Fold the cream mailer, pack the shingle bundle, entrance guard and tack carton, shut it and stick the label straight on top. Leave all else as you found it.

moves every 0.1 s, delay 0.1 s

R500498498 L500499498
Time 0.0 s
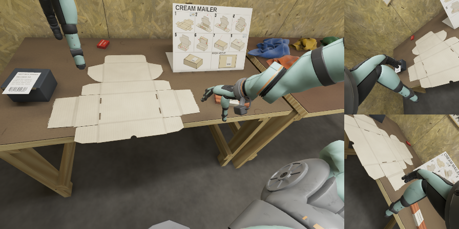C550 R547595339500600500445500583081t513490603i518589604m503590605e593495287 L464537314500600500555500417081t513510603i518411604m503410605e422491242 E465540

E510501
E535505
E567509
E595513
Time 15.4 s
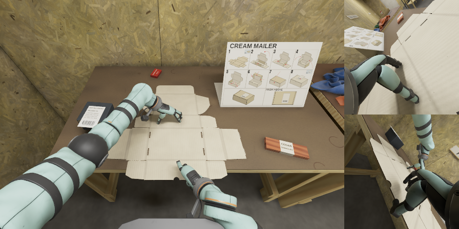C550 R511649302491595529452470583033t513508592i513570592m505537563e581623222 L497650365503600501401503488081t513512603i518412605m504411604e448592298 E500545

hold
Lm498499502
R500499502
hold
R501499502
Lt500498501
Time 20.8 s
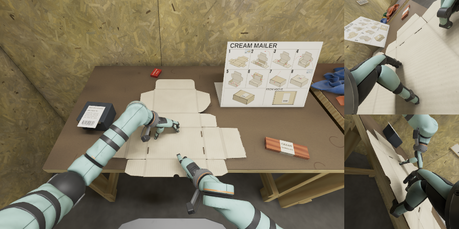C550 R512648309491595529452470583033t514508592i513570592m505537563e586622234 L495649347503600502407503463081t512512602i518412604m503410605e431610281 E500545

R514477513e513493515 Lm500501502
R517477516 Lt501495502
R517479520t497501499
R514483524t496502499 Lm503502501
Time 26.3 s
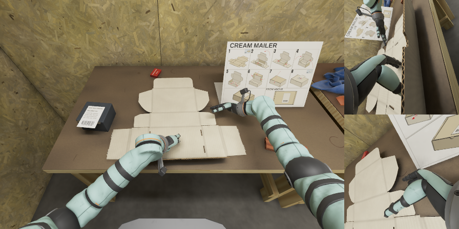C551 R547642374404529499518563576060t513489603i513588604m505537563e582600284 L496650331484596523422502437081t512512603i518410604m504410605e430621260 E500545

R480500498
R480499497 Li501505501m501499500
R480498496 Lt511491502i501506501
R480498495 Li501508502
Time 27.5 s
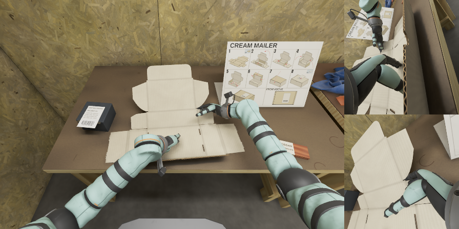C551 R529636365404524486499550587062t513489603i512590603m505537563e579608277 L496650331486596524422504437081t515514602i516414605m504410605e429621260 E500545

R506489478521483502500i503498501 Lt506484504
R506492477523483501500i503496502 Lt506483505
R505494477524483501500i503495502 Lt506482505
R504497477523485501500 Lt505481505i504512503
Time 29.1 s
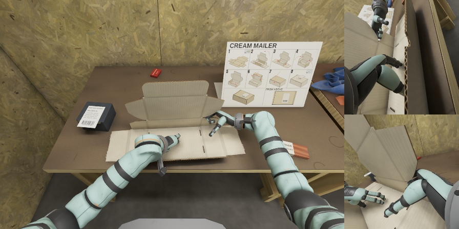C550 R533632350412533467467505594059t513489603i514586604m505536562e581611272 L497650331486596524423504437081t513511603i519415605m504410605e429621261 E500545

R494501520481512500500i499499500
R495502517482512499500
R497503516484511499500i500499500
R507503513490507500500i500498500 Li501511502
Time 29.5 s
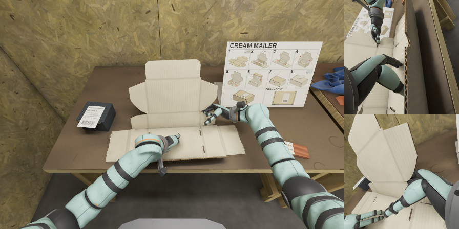C550 R531632359406525475483531594059t513489603i513585604m504536562e581608276 L497649331485596523423504437081t513511603i518415605m504410605e430621261 E500545

R519503509i500497501
R526500506i500497501m501501501
R529498504i500502500
R532495502i500506499m501500500
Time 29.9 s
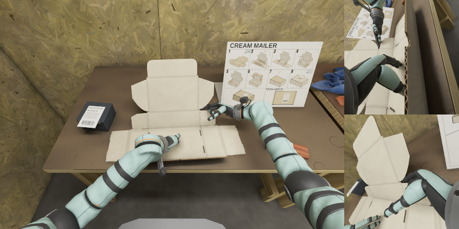C550 R540633362405523477486536592058t513489603i513582605m505537563e584605278 L497649331486596523423504437081t513511603i518415605m504410605e430621261 E500545

R535493500 Lt503480504i500511502
R537492499
R535493498
R520496499
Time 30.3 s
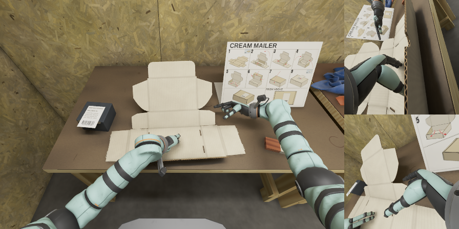C550 R556630362405523477487536592061t513489603i513589604m506537563e591601279 L497650331485596523423504437081t513511603i518415605m504410605e429621261 E500545

R506498500
hold
hold
hold
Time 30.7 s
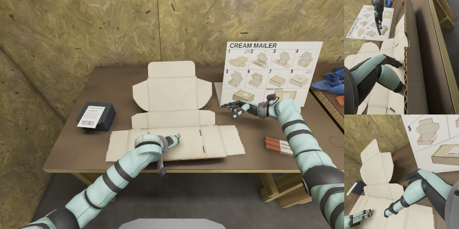C550 R559629361405523477487536592061t513489603i513589604m506537563e592601279 L497650331485596523423504437081t513510603i518415605m504410605e429621261 E500545

hold
R499500501
R499500502
hold
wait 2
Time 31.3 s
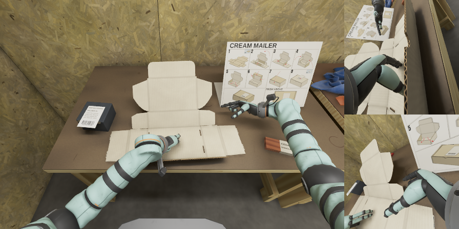C550 R559630362405523477487536592061t513489603i513589604m506537563e591601279 L497650331485596523423504437081t513510603i518415605m504410605e429621261 E500545

R499499499 Lt503481504 B500499501
R500499497500501499500 L497509501500501500500 B501496505
R503500495500502500500 L498509500500502500500 B502493510
R504500493500503500500 L498509500500503500500 B503491514
R504500492500503500500 L498509500500504500500 B503489515
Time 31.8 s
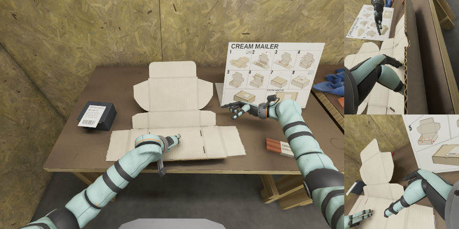C550 R560630360405523479488536592061t513489603i513589604m506537563e593602277 L497650330486596523422504438081t513510604i518415605m504410605e430621261 E500545

R503500492499503500500 L497509500501504500500t503482503 B503489515
R502499493 L497509500t503483503 B502491513
R501499495500501500500 L497509500500502500500 B501494509
B501497504
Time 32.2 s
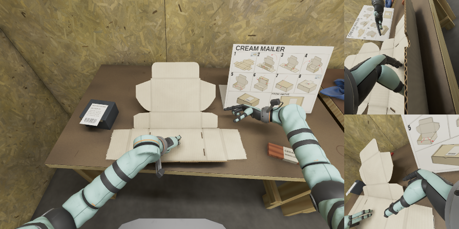C550 R561630357404523483492537593061t513489603i513589604m506537563e595605270 L497649329487596525419504441081t512510603i518416606m504410605e427621261 E500545

Lt504484504
L496509502500500500500
hold
Lt504485503
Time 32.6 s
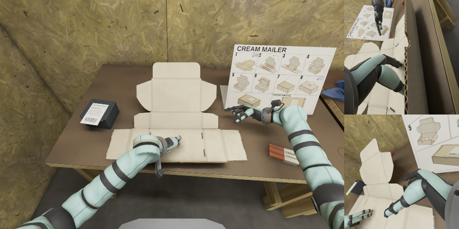C550 R561630356404524483493537593061t513489603i513589604m506537563e595606269 L497649329487596525419504442081t513509604i518416606m504410605e427621261 E500545

Lt504486503
Lt504487503i500510502
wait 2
L498505502t504487503
L497509503
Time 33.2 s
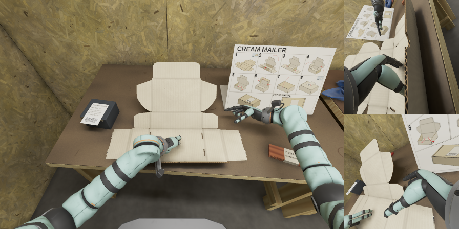C550 R561630356404523483493537593061t513489603i513589604m506537563e595606269 L497649329487596525419504442081t513509604i518416606m504410605e427621261 E500545

L497510503i499509501
Lt504488503i499508501
Lt504489502
hold
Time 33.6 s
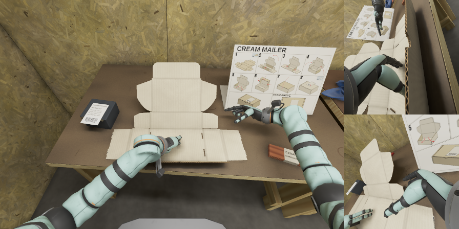C550 R561630356404523483493536593061t513489603i513589604m506537563e595606270 L497649330487596525418504442081t512509604i518418606m504410605e427621262 E500545

hold
Ri501500500m499500503 L496511502500500500500t505490502
Ri503501500m499501517 Lt505490503
Ri504501500m498519535
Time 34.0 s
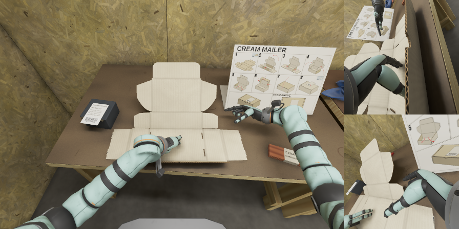C550 R561630356404523483493537593061t513489603i513588604m505536565e595606269 L497649329487596525418504443081t512510603i517418606m504410605e427621262 E500545

Ri504501500m498546538
Rm499546525
Rm500534508
Rm500517500 Lt506491502
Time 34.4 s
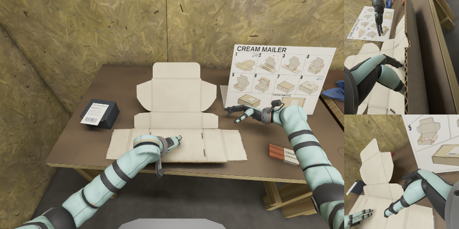C550 R561630356404523483493537593081t513489603i517590604m503578606e595606269 L497649329488596525418505443081t512509604i517418606m504410605e427621262 E500545

Rm500508499
R499500502t499503501i500497501m500498499 L495508503
R499505505501503499500t499508501i500491501m500489499 L495499502499499500500t506491502
R499510509503506499500t500511501i500488501m500488500 L495486501499496499500t503489502i500508502m500503500
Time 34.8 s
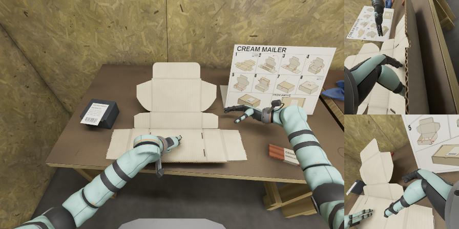C550 R561630356404523483493537593081t513490603i518589604m503588605e595605270 L497649330487596525418504443081t513510603i518418606m504410605e427621262 E500545

R499512510504507499500t500512500i500487500m500487500 L497472499498491496500t499489501i500506500m500509500e506500500
R500511508504508499500t500512500i500489500m500487501 L498463495497485493500t497490499i500504498m500512500e506499503
R499511507504508499500t500512500i500488500m500488500 L498462490497481492500t497492499i500502498m500512500e507500501
R499512508505507499500t500513500i500488500m500489500 L497466488498480491500t498491499i500504498m500512500e506501498
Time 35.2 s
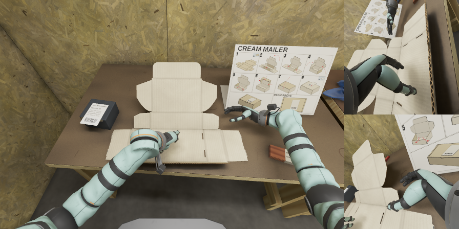C551 R562636360403525496504531595053t513505604i517572605m503570605e591608268 L496637327491598518430507429058t514495605i517428606m504420605e430621260 E500545

R499512509504507499500t500511500i500493500m500495500 L496474484501479489500t499490500i500509500m500512500e500503493
R499512509504508499500t500504500i500495500m500496500 L496481478503477489500t500495500i500505500m500512500e495505486
R499512509504508499500t500503500i500497500 L496487473506478489500t500497500i500505500m500505500e494506478
R499512508504507498500 L496494469510480490500t500498500i500503500m500505500
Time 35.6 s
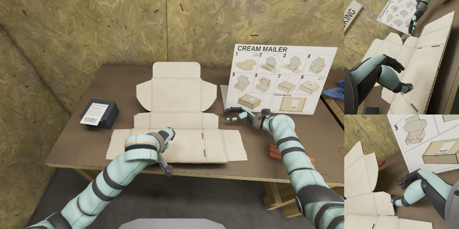C551 R562642365404527508515525596034t513516605i517562605m503562605e586610269 L495627319501598519459518411039t513486604i517435605m504434605e429623254 E500545

R497510507503506498500t501513497i500491498m500495498 L495504466514483494500t501489498i500509498m500503499
R495508505502506499500t500503500i500498500m500499500 L495511467516488498500t500499500i500502500m500502500
R493504502t500499500i500502500m500501500 L496517480513494501500t500499500i500501500
R490501500501501500500 L498522496507497501500t500493499i500505500m500504500
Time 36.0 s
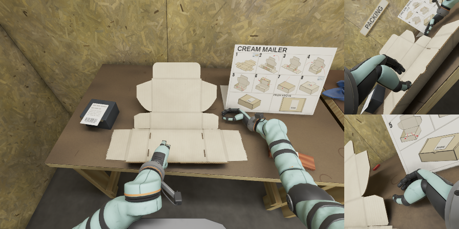C551 R561647369405528517524521595023t513522604i517557605m503559605e582611270 L493629307503592540481539410030t513481604i517440605m504437605e423625239 E500545

R493500500 L499524506t500500501i500501500m500502500
L499522509t500497500i500504500m500505500
L499512506t499498501i500503501m500504501
Lt500496500m500504500
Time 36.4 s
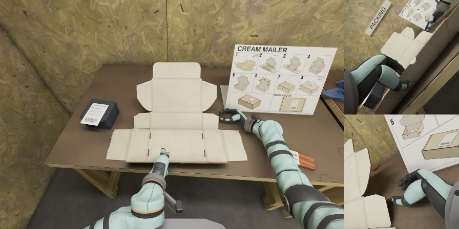C551 R559647369406528518524520595030t513518604i517561605m503561605e582612270 L493638309501590543483543411026t513480604i517442605m504440605e421624239 E500545

Lt500496500i500505500m500505500
Lt500496500i500506500m500505500
Lt500496500i500506500m500505500
Lt500496500i500506500m499505500
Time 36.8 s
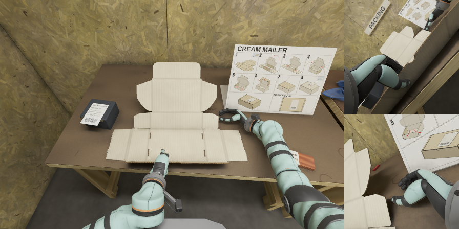C551 R559647369406527518524520595030t513518604i517561605m503561605e582612270 L493639310501590543483543411016t513475604i517448606m504446605e421624240 E500545

Lt500496500i500506500m499505500
Lt500496500i500507500m500505500
Lt500496500m500506500
Lt500495500m500506500
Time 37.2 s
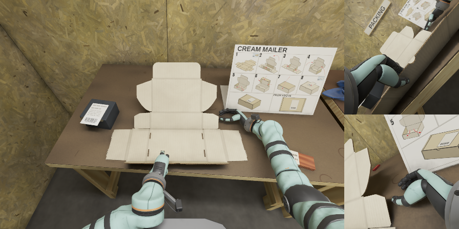C551 R559647369406527518524520595030t513518604i517561605m503561605e582612270 L493639310501590543483543411005t513470605i517455606m503452606e421624239 E500545

Lt500494498i500505498m500502499
Lt502482492i499514494m501504497
R500498498 Lt503471485i498521489m501507495
R500497498 L499500499t504469482i497524487m501508495
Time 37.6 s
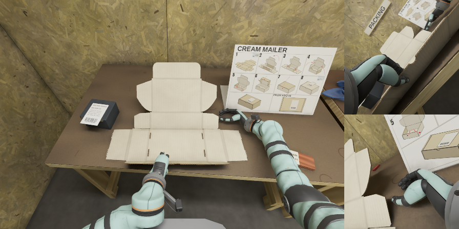C551 R559647369406527518524520595030t513518604i517561605m503561605e582612270 L493639310501590543483543411000t513468604i518456606m504457604e421624239 E500545

Li496525486m500508495
Lt503470483
hold
Lm501507496
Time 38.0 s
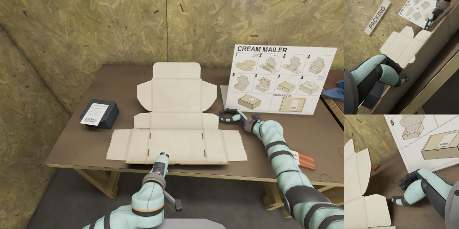C551 R559647369406528518524520595030t513518604i517561605m503561605e582612269 L493639310501590543483543411000t514467604i518457606m503458603e421624239 E500545

L500499501494500500500
L500500504482500501500
L500500508475500501500e528504510
L500500511476500500500e524501521
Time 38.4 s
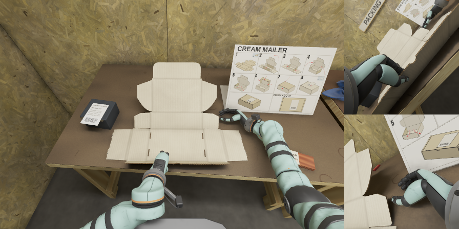C551 R559647369406528518524520595030t513518604i517561605m503561605e582612269 L493640310501595532483531407000t514467604i518457606m505458603e425625240 E500545

L500501514479500500500e517498528
L500503514482500500500e512496528
L500505513486500501500e508495524
L500506512490501501500t503467482i497522488m499505498e504495520
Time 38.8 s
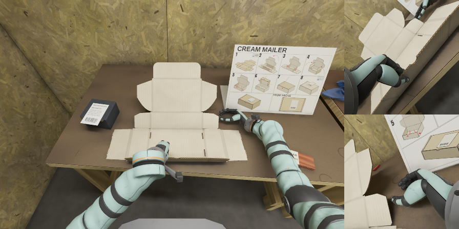C550 R559647369406528518524520595030t513518604i517561605m503561605e582612270 L493639316501600498483499401000t514469604i518459605m505459602e435624253 E500545

L499506509494500500500m499506497e500497513
hold
hold
hold
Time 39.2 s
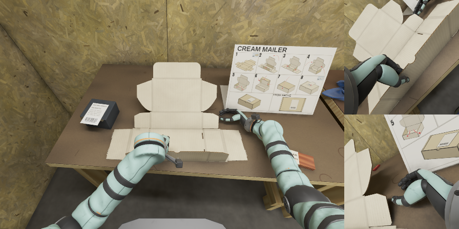C551 R559647369406527518524520595030t513518604i517561605m503561605e582612270 L493638318501600491483491402000t514469604i518459605m505460602e436623256 E500545

R488498501
R477498502499499500500
R477495499497493500500
R482491494494487500500
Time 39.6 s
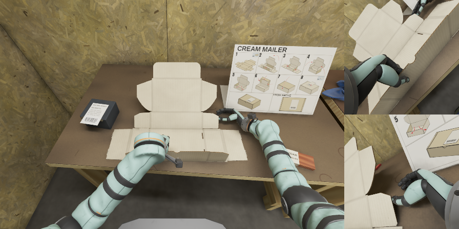C551 R554647370405528517523521595030t513518604i517561605m503561605e580613270 L493638318501600491483492402000t514469604i518459605m505460602e436623257 E500545

R486489490490484500500
R487488489486484499500
R487489489482488498500
R485491490480493497500
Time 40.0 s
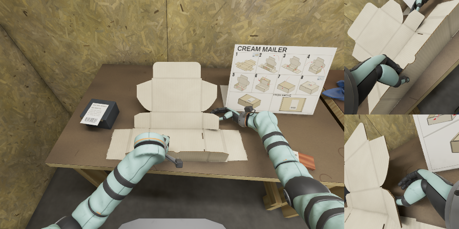C551 R547643365404528492503535594030t512518604i517561605m503561605e583608275 L493638318501600491483492402000t514469604i518459605m505460602e436623256 E500545

R482496493478500496500t501499501
R479501496476507496500
R478501498482508497500
R478500499490507498500
